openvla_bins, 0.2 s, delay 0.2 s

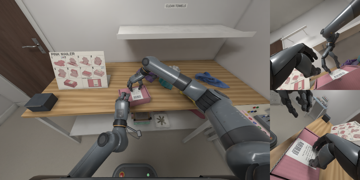R 3 -9 669, 0 69 72, -99 11 -11, 42, tips 16 18 123, 26 76 125, 6 77 125, -15 76 121. L -42 55 523, 13 -33 93, 11 94 32, 30, tips 17 -23 124, 26 -70 125, 6 -70 125, -13 -40 66. Base. Head 0 46. Camera 563, 0 -70 -72

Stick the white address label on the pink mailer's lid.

133 143 116 127 127 127 113 128 129 128 128 128 128 128 127 128 128 128 128 128 128 128 128 128 128 79 128 128 128 128 128 128 128 128 128 128 128 128 128 128 128 128 128
